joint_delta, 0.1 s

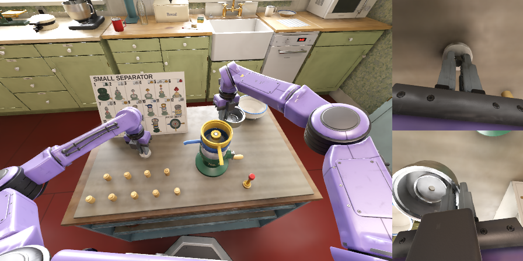R joints 102 10 67 52 83 97 -15, 636 -88 145, 1 0 -100, -41 91 0, 10. L joints 58 56 113 101 -72 -109 -109, 502 266 40, 0 0 -100, -11 -99 0, 13. Torso joints 660. Base. Camera 128 5 642, 65 4 -76, 6 -100 0

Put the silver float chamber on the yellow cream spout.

R583511507553507571503490 L500500500500500500500496 B500500500
